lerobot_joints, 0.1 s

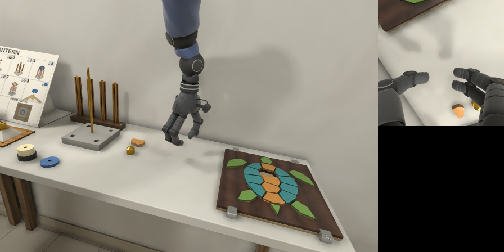R joints -25 127 -15 97 -43 27 -22, 587 -796 60, -1 -1 -100, -71 71 0, 48, tips 0 -36 158, 15 35 160, -15 34 160. Torso joints 639. Base. Camera -91 -711 409, 91 -13 -39, -9 -99 11
{"j1.pos": -24.7, "j2.pos": 126.6, "j3.pos": -15.4, "j4.pos": 97.3, "j5.pos": -42.8, "j6.pos": 26.6, "j7.pos": -22.2, "grip.pos": 31, "thumb_x.pos": 0.0, "thumb_y.pos": -35.8, "thumb_z.pos": 158.5, "index_x.pos": 15.2, "index_y.pos": 34.5, "index_z.pos": 160.1, "middle_x.pos": -15.2, "middle_y.pos": 34.5, "middle_z.pos": 160.1, "t1.pos": 639.0, "forward.pos": 0.0, "left.pos": 0.0, "turn_left.pos": 0.0}

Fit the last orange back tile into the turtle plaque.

{"j1.pos": -26.3, "j2.pos": 129.8, "j3.pos": -15.3, "j4.pos": 100.0, "j5.pos": -38.3, "j6.pos": 26.7, "j7.pos": -37.7, "grip.pos": 32, "thumb_x.pos": 0.0, "thumb_y.pos": -36.0, "thumb_z.pos": 158.5, "index_x.pos": 15.2, "index_y.pos": 34.6, "index_z.pos": 160.0, "middle_x.pos": -15.2, "middle_y.pos": 34.9, "middle_z.pos": 160.1, "t1.pos": 639.0, "forward.pos": -0.1, "left.pos": 0.0, "turn_left.pos": 0.0}
